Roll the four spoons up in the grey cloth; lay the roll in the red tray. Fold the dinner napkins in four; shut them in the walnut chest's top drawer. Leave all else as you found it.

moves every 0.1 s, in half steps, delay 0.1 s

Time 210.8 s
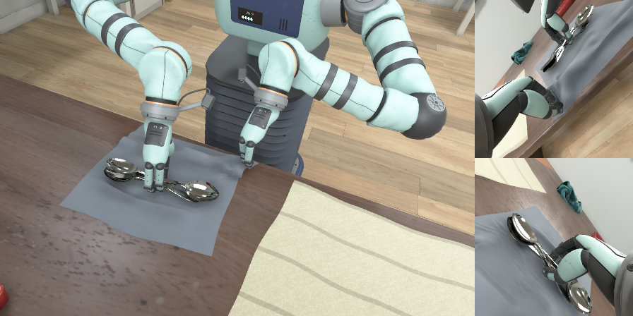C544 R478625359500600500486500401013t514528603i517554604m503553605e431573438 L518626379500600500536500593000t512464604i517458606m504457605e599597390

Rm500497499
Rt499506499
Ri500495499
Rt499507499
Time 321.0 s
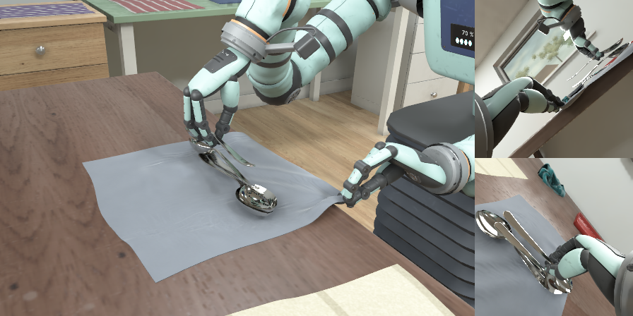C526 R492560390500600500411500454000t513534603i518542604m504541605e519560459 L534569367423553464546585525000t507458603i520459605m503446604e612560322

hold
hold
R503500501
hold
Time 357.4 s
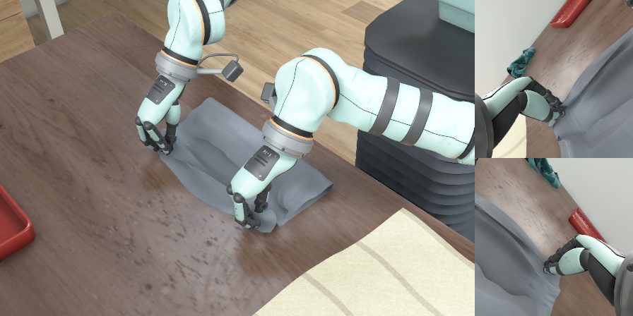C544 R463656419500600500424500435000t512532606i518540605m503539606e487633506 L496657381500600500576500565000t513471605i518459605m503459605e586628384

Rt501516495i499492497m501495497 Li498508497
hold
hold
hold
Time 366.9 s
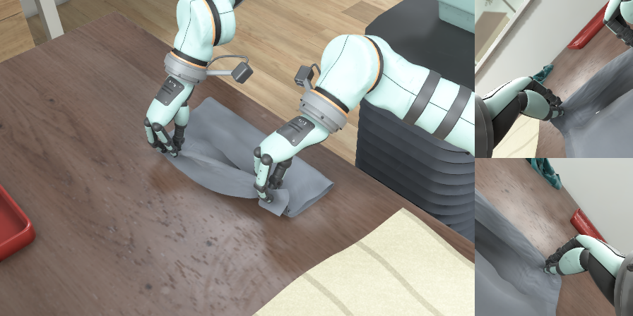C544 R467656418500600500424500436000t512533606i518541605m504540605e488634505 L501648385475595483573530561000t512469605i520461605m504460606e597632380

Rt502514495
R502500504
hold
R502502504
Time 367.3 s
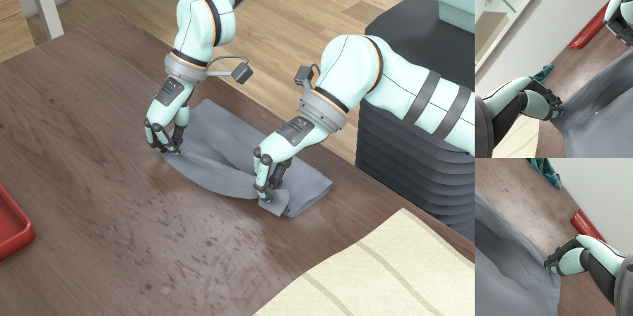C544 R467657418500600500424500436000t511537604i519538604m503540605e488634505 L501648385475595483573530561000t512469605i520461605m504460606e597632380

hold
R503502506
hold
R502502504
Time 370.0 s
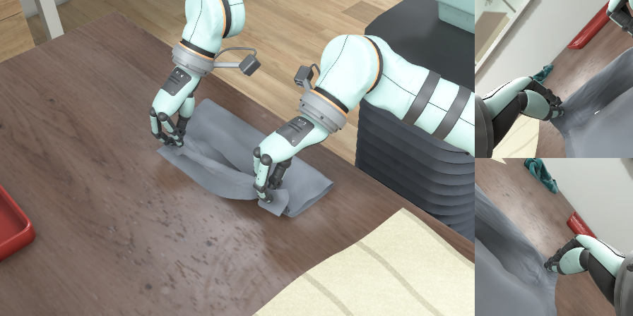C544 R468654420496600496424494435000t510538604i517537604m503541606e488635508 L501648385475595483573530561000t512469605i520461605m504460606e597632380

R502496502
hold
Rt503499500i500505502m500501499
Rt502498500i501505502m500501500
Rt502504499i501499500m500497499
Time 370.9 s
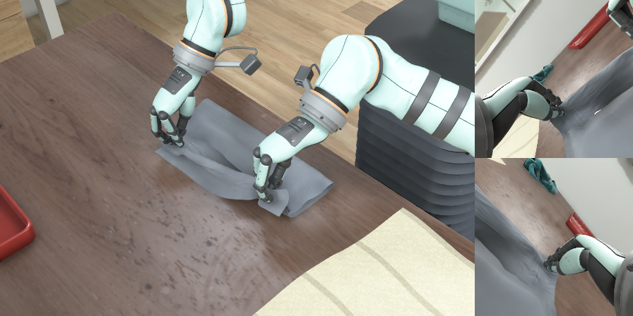C544 R468654420495600496424493436000t511539604i519537604m502541606e488635508 L501648385475595483573530561000t512469605i520461605m504460606e597632380

hold
Rt501497500i500504501m500500499
Ri500506502m500501499
Rm500501499
Rt502508498i500496499m500495498
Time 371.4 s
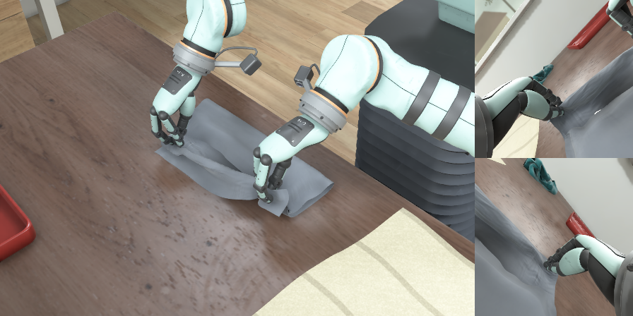C544 R468654420495600496424493436000t510537604i518538604m503542606e488635508 L501648385475595483573530561000t512469605i520461605m504460606e597632380

Rt503513496i499492496m501493497
Rt503513495m501492497
hold
Rt503511496
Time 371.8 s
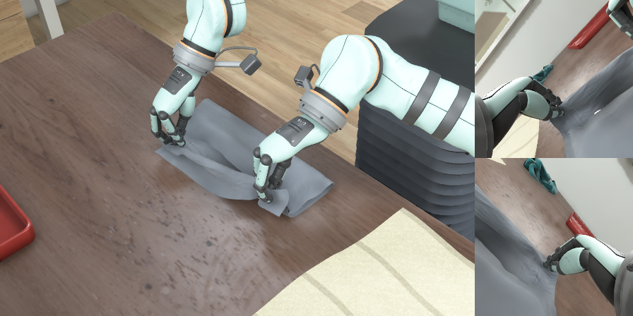C544 R468654420495600496424493436000t511541603i520535603m502541606e488635508 L501648385475595483573530561000t512469605i520461605m504460606e597632380

hold
Rt501495501i499506502m501501499
Rt500495501
Ri498505502
Rt500499500i499500500m500499499
Rt501500500
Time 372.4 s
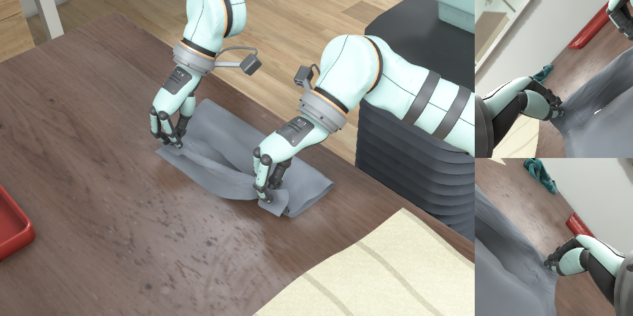C544 R468654420495600496424493436000t511540603i519540605m503543606e488635508 L501648385475595483573530561000t512469605i520461605m504460606e597632380

Rt501500500
Ri500498499m500496499
R502492500502500498500t501491502i502506502m500505501 L505496505499500504500
R500488500503500494500t501477503i501521504m500518502 L509494507495500507500
R500486498505502489500t501470501i502529502m500527500 L515492508493500509500
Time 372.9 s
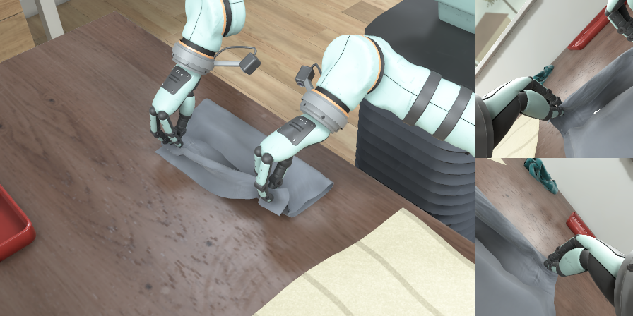C544 R468653420496600497424495435000t511539603i519541605m502544606e488635507 L501648386473595482572532561000t512469605i520461605m504460606e597633380

R499482496506502487500t501473500i500525500m501522499 L518490512493500511500
R499482496506500487500i498515498m501514498 L518490514492502513500i496511495
R499482494506500487500 L518492514492502513500
R501484492508500485500t501498500i498502499 L518494514491500511500
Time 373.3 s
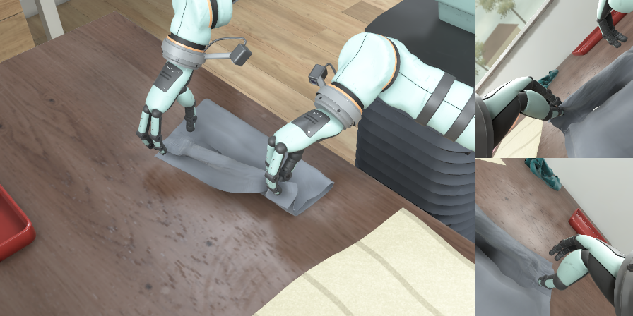C544 R468650419506600502423506436048t512509604i519569606m503569605e487632504 L505647388465591477569542558000t512469605i519460605m504460606e601635379

R501486492508500485500 L518496514491500511500i498512494e516508498
R503486492508500485500 L518496514492500513500
R505486491508500485500 L518498516492502513500
R503486492510500485500 L518498514491502511500
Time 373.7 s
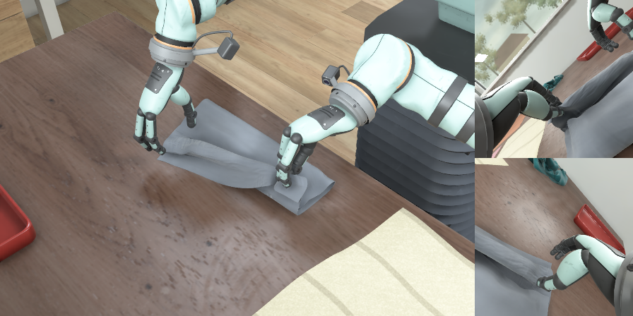C544 R468648417518598508425519437050t513508604i518570605m503571605e488627498 L508646390456585471565552555000t512469605i518460605m504460606e605638379

R503486490510500485500 L520498512491500511500
R503490490508502487500 L518502514491500511500
R505492491508502487500 L518504514489500511500
R505494493510500487500 L518506514489500511500
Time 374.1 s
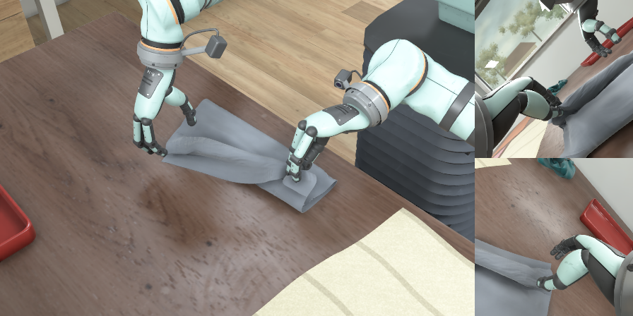C544 R469646414530594515427533439050t513508604i518570605m503571605e490621491 L512647393449579466561561551000t512469605i518460605m504460606e610641380

R507494493510500487500 L516506512491500511500
R507494495507500489500 L513504510493500509500
R506494497505500493500 L509500509495500507500
L505500505
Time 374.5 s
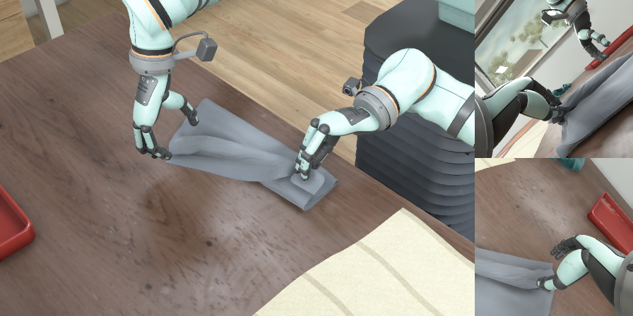C544 R470645412539590521431543442050t513508604i518570605m503571605e494615485 L515648395443573461556569547000t512469605i518460605m504460606e613645381

hold
hold
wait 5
R503496506
R505496507 L505496505 B502500500
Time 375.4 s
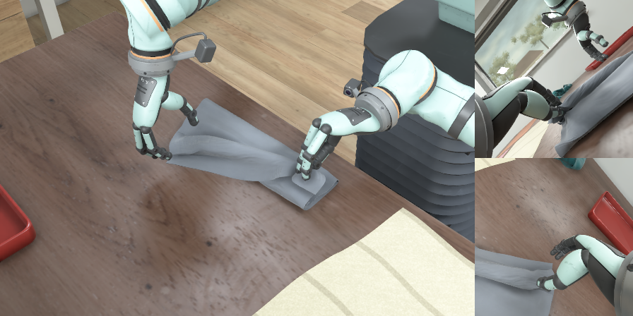C544 R470645412539589522431544442050t513508604i518570605m503571605e494614484 L515649395443572461555569547000t512469605i518460605m504460606e614645381

R509496511 L507496509e500496498 B504500500
R512496515 L510498513 B507501500
R514498516 L514498516 B510501500
R518498518 L518498518 B512501500
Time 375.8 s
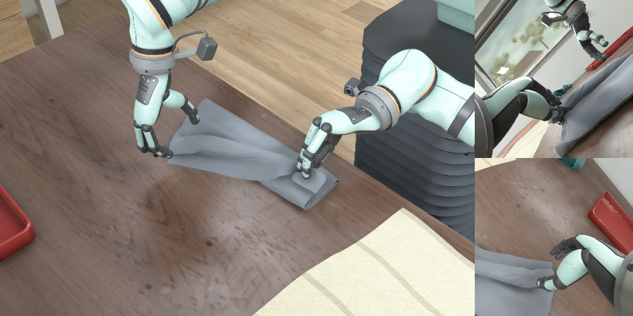C544 R471645413539590522431544442050t513508604i518570605m503571605e492616485 L515648395443572461555569546000t512469605i518460605m504460606e613645380

R521496521 L518498518 B513501500
R523496523 L521496521 B514501500
R523496523 L523496523 B514501501
R521496523500500498500 L521498521e504506503 B514501501
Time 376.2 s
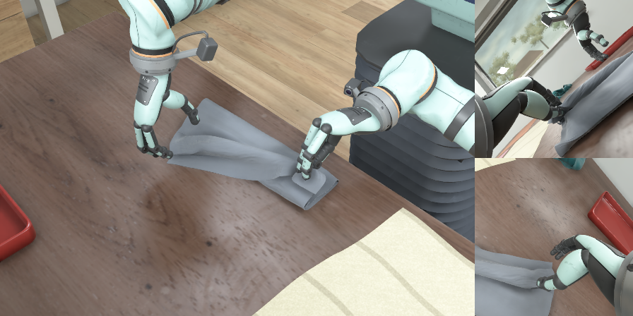C544 R471645413538590522431544442050t513508604i518570605m503571605e486620485 L515648395443572461555569546000t512469605i518460605m504460606e611648378

R519496522 L519496520 B513501500
R516496518 L516496516 B511501500
R514496514 L512498515 B508500500
R511496511 L509496511 B506500500
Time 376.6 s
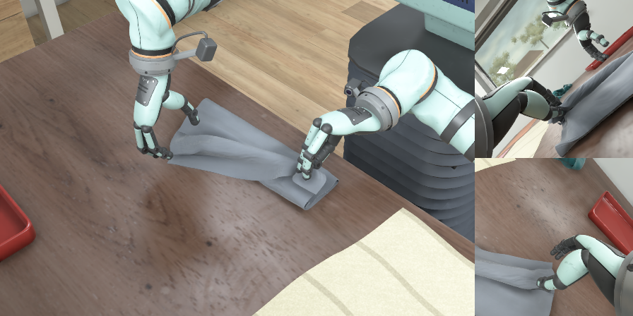C544 R471645412539589522431544442050t513508604i518570605m503571605e479622486 L515649395443572461555569547000t512469605i518460605m504460606e608650375

hold
R502496504
L502498502
hold
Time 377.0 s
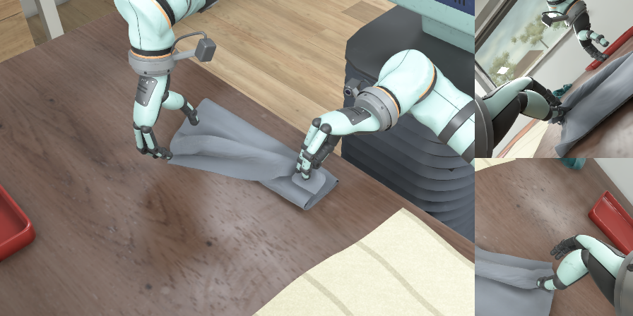C544 R471645413539589522432544442050t513508604i518570605m503571605e478623486 L515649395443572461555569547000t512469605i518460605m504460606e607651375

hold
hold
R508498499500500498500t500495500i500505500m500505500 L500496500
R513496494 L500494500
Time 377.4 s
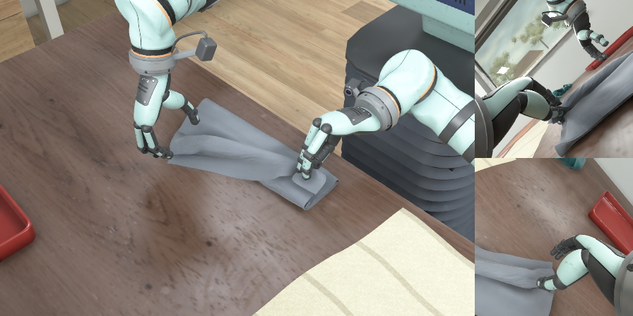C544 R471645413539589522432544442050t513508604i518570605m503571605e478623486 L515649395443572461555569547000t512469605i518460605m504460606e607651375

R519496489499502496500 L498492498
R524498485501504494500 L496490499
R526500483501502492500 L496490499
R526498483499502492500 L498490496502500500500
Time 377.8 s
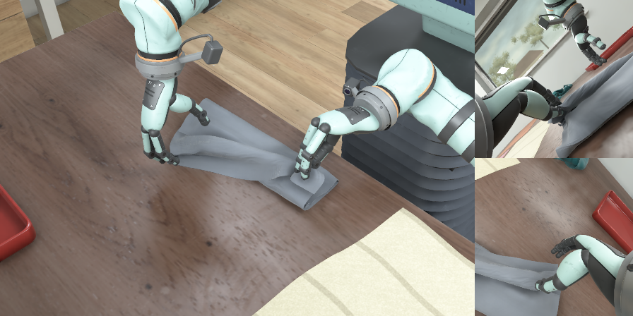C544 R475645410543588522432547443059t512504604i518575605m503576605e479622483 L514648394443572461555569547000t512469605i518460605m504460606e607651375

R526498485499502494500 L498490496
R526498485499502494500 L498490498
R526498485501502494500 L496490499500500498500
R526498485501504494500 L496490497
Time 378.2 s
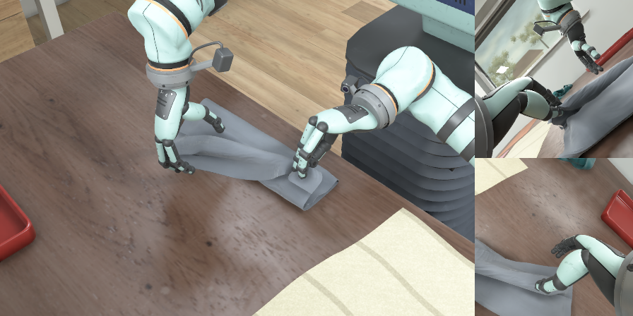C544 R480646406548585521434550444059t512504604i518575605m503576605e481622480 L513646393443573461555569547000t512469605i518460605m504460606e606650374

R524500483501504492500 L496492497
R524502483501502492500 L496492499
R524502483503500494500 L496492499
R524502483503500494500 L496494497
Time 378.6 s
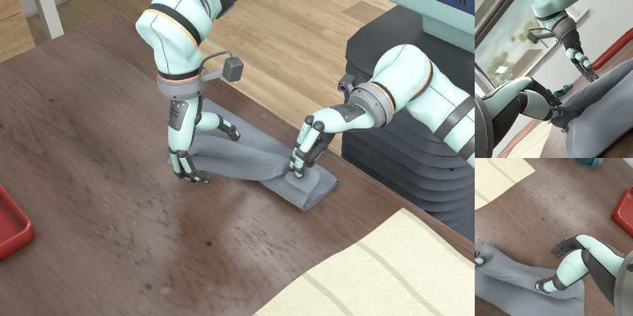C544 R485646401553582521436555446059t512504604i518575605m503576605e484621476 L512645392444573461556568547000t512469605i518460605m504460606e605649374

R524502483503502494500 L496494497502500500500
R524504483503502492500 L496494497
R524504483503502492500 L496494499
R524502483503502494500 L496494499500500498500
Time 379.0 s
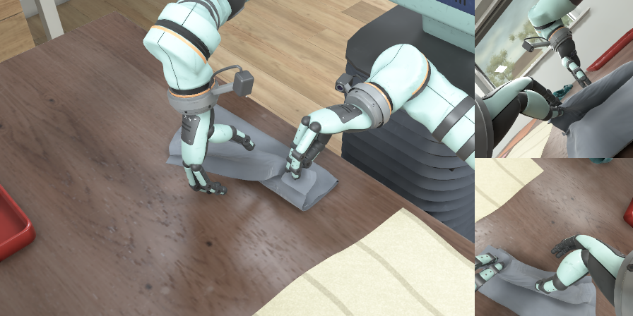C544 R491648397558578523439560449059t512504604i518575605m503576605e488619471 L511644391444574462556567548000t512469605i518460605m504460606e604649373

R519502488503500496500 L496494499
R513500492501500496500
L500496500
L500496502
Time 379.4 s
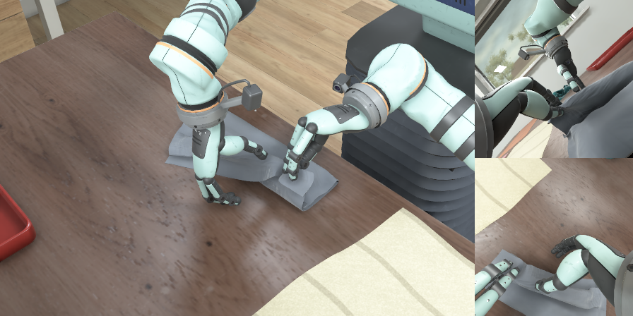C544 R495649393561575525442564450059t512504604i518575605m503576605e492617466 L510644391445574462557567548000t512469605i518460605m504460606e603648373

hold
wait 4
L501496504
hold
hold
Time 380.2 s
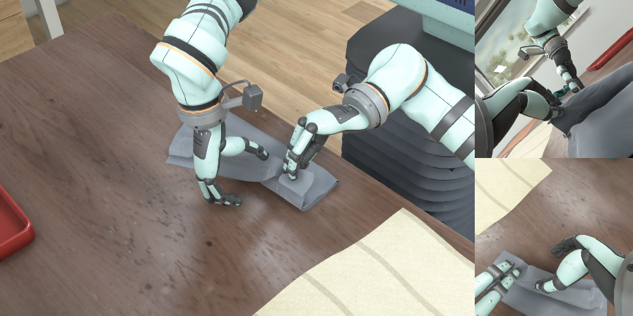C544 R495649393561575525442564450059t512504604i518575605m503576605e492617466 L510644391445574462557567548000t512469605i518460605m504460606e603648373

hold
R504496503504500498500t500495500i500505500m500505500
R509496505507500495500i500506500
R515496506509498491500t500495500
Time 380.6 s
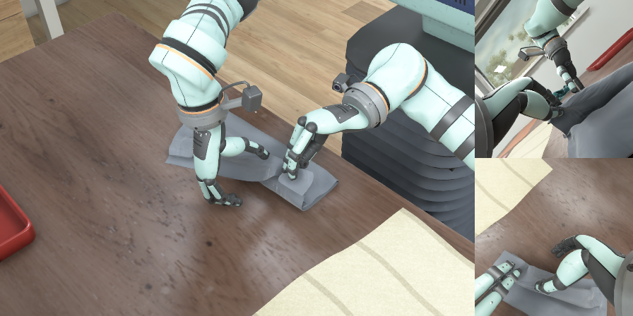C544 R495649393563573526443566452064t512501604i518577605m503578605e493617466 L510644391445574462557567548000t512469605i518460605m504460606e603648373

R517494506513496488500
R515494506515496488500
R517496508515496490500 L500496502
R517496510511498491500
